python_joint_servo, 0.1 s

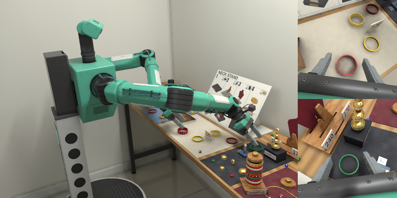R joints 102 64 -123 87 -129 66 97, 665 -623 52, 36 -56 -74, -84 -54 0, 75. L joints 96 -15 -110 98 -133 64 94, 459 -284 56, 53 -40 -75, -60 -80 -1, 75. Torso joints 562. Base. Camera -236 -1471 732, 36 86 -36, 91 -42 -7
right.servo_j([1.773, 1.123, -2.142, 1.523, -2.259, 1.148, 1.690])
right.gripper.move(0.075)
left.servo_j([1.672, -0.260, -1.921, 1.710, -2.326, 1.110, 1.638])
left.gripper.move(0.075)
torso.move(0.562)
base.move(0.000, 0.000, 0.000)

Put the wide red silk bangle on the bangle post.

right.servo_j([1.773, 1.121, -2.141, 1.523, -2.258, 1.150, 1.691])
left.servo_j([1.672, -0.257, -1.922, 1.713, -2.327, 1.109, 1.638])
